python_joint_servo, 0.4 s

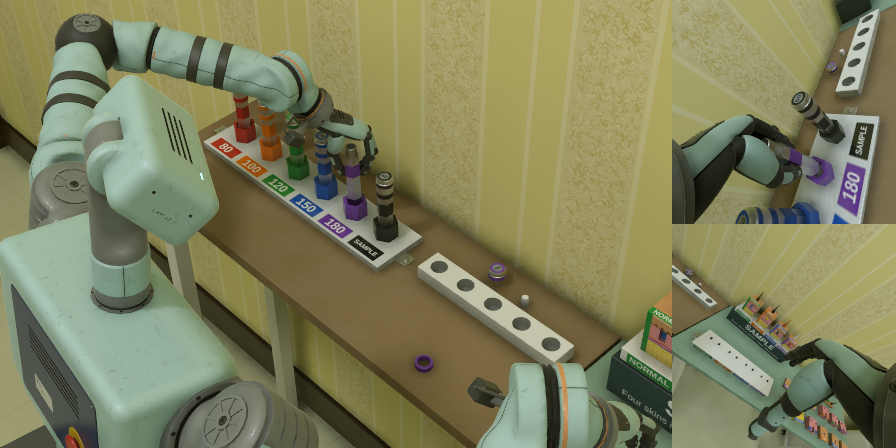R joints 129 134 -83 118 139 -106 47, 317 -471 329, 0 0 -100, 100 0 0, 81, tips 13 -10 103, 18 89 104, 3 90 105. L joints 89 84 -85 110 92 -49 44, 538 268 107, 0 0 -100, -92 38 0, 16, tips 12 -24 104, 20 -53 105, 5 -52 105. Torso joints 225. Base. Camera -212 -875 1237, 39 63 -67, 82 -57 -5
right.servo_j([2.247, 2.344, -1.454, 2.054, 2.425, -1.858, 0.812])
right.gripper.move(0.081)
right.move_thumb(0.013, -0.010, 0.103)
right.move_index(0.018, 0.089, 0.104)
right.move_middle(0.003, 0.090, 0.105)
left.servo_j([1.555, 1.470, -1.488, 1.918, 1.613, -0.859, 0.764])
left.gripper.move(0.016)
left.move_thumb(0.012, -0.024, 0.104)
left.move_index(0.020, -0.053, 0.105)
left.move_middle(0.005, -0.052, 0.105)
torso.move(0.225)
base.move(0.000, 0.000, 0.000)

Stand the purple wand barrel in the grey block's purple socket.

left.servo_j([1.566, 1.450, -1.502, 1.928, 1.537, -0.926, 0.981])
left.gripper.move(0.001)
left.move_thumb(0.014, -0.032, 0.102)
left.move_index(0.019, -0.047, 0.103)
left.move_middle(0.005, -0.050, 0.104)
